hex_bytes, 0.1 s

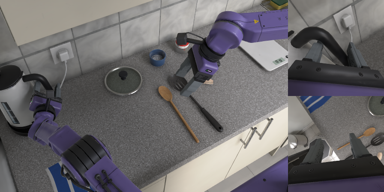R 120 672 580, -44 90 -4, -9 0 100, 66. L -343 828 703, -15 10 98, 83 56 7, 60. Camera 992, 0 79 62, 100 0 0

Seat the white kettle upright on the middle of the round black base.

8008008008008008004BA8228017EE7F18138396C2
